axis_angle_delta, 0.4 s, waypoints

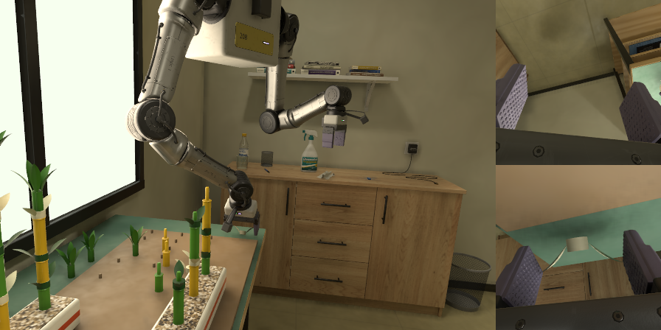R 123 -72 37, -17 38 -91, -91 -41 0, 82. L 273 263 309, 0 0 -100, 0 -100 0, 94. Base. Camera 758 -923 441, -58 79 -18, 80 60 4

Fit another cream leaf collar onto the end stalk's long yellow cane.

right position: 0.0 -0.1 -0.5; rotation: 0.91 0.41 0.00 12.9; gripper: 7.9
left position: 0.0 0.0 0.0
base: 0.0 0.0 0.0
